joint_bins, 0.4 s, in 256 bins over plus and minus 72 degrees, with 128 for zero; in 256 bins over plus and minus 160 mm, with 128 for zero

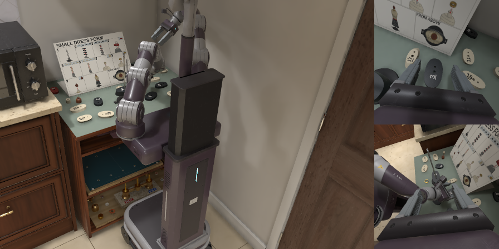R joints 25 28 -1 75 -135 -98 -112, 478 -213 1122, 5 76 -65, 100 -8 -2, 74. L joints -47 50 5 80 -73 44 -62, 556 -132 875, 74 18 -65, 24 -97 1, 76. Torso joints 600. Base. Camera -1082 803 1884, 63 -52 -58, -59 -80 7

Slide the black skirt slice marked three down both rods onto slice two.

128 128 128 128 128 128 128 201 128 129 128 128 127 128 128 206 128 128 128 128
